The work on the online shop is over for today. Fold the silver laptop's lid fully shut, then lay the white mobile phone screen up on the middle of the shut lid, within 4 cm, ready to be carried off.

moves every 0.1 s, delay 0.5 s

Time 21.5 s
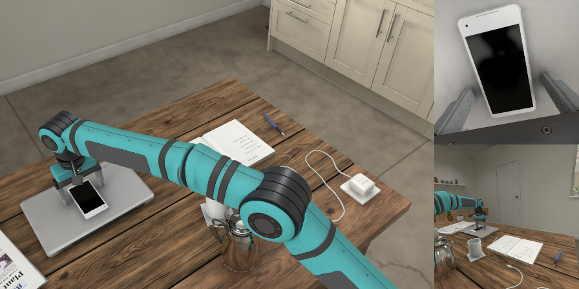C543 R403717432500600500421500438095

R507468497
R513458494
R519452490
R526449487
R531450484
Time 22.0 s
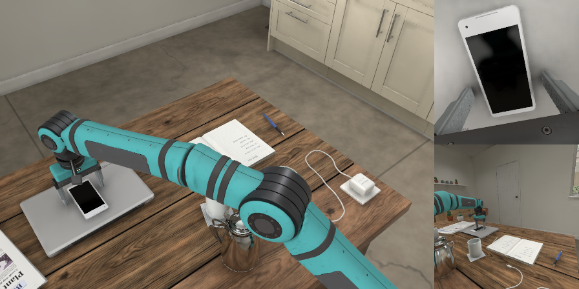C543 R404715432500600500421500439096

R532454483
R532460483
R529467484
R525474487
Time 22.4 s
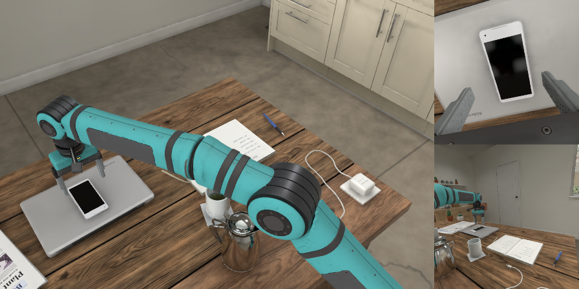C543 R409700429500600500421500439096

R519481490
R514487493
R508492496
hold
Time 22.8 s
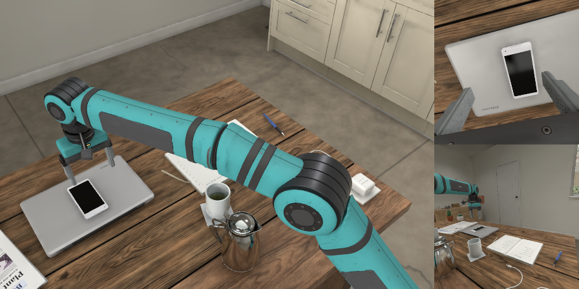C543 R420685424500600500421500439096

hold
hold
hold
hold
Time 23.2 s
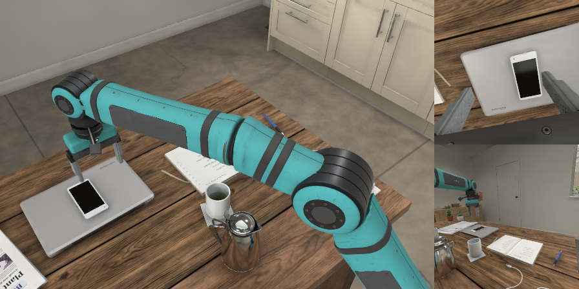C543 R426680421500600500421500439096

hold
hold
hold
hold
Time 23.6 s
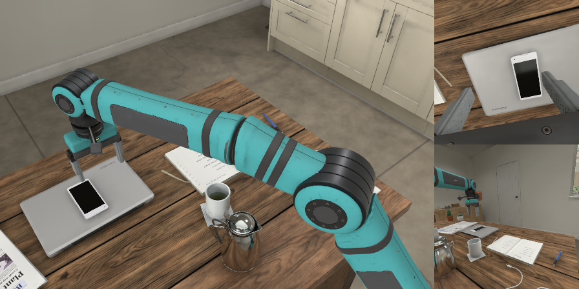C543 R426680421500600500421500439096

hold
hold
hold
hold
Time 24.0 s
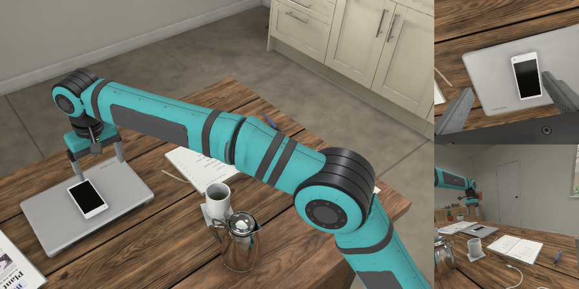C543 R426680421500600500421500439096

done
